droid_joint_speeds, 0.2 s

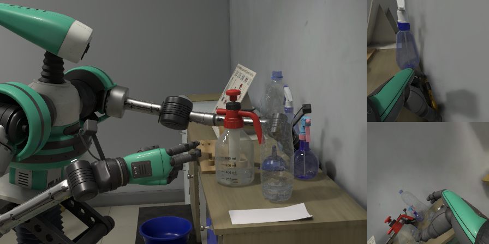R joints 1 44 19 125 106 -37 40, 491 -211 1057, 19 98 -1, 98 -18 9, 87, tips 15 -4 125, 23 97 126, 6 98 125, -10 40 66, -22 39 59. L joints 84 14 -58 27 6 -78 139, 770 379 870, 62 20 -76, 32 -95 1, 72, tips 15 12 123, 15 -105 124, 6 -44 74, -10 -41 66, -21 -39 59. Torso joints 194. Base. Camera 806 -1167 1331, -29 94 -21, 96 28 -5

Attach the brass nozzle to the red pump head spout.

[0.00, 0.00, 0.00, 0.00, 0.00, 0.00, 0.00, 0.09, 0.000, 0.000, 0.000, 0.000, 0.000, 0.000, 0.000, 0.000, 0.000, 0.000, 0.000, 0.000, 0.000, 0.000, 0.000, 0.00, 0.00, 0.00, 0.00, 0.00, 0.00, 0.00, 0.26, 0.000, 0.000, 0.000, 0.000, 0.000, 0.000, 0.000, 0.000, 0.000, 0.000, 0.000, 0.000, 0.000, 0.000, 0.000, 0.000, 0.000, 0.000, 0.00]
